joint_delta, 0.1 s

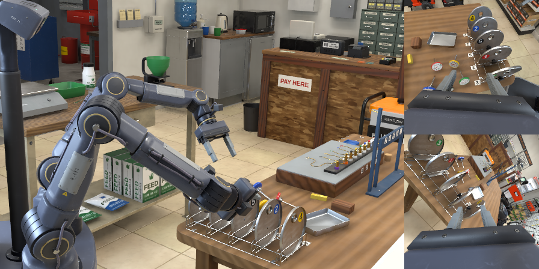R joints -18 24 -35 99 78 49 7, 590 -173 203, 64 64 -43, 63 -11 77, 41. L joints 7 34 -5 64 28 69 90, 623 229 199, 32 -62 -72, -92 -40 -6, 72. Torso joints 421. Camera 157 -1431 793, 22 93 -29, 98 -22 3

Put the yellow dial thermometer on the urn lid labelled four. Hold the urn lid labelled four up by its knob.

R523551536501607447322500 L502595495387495514516500
